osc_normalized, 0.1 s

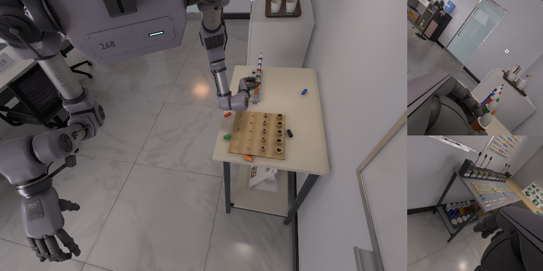R 380 -280 308, 0 0 -100, 100 0 0, 96, tips 15 -12 123, 26 105 124, 5 106 125, -16 106 122, -40 102 103. L -205 506 117, -27 93 -25, 96 28 0, 17, tips 15 -29 125, 22 -61 126, 5 -61 125, -12 -43 55, -28 -40 51. Base. Camera 648 42 849, -63 10 -77, 28 95 -10

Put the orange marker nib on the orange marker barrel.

[0.000, 0.000, 0.000, 0.000, 0.000, 0.000, -1.00, 0.000, 0.000, 0.000, 0.000, 0.000, 0.000, 0.000, 0.000, 0.000, 0.000, 0.000, 0.000, 0.000, 0.000, 0.000, 0.000, 0.000, 0.000, 0.000, 0.000, 0.000, 0.62, -0.001, 0.009, 0.002, 0.000, 0.000, 0.000, 0.000, -0.009, 0.001, 0.000, 0.000, 0.000, 0.000, 0.000, 0.000, 0.000, 0.000, 0.000]
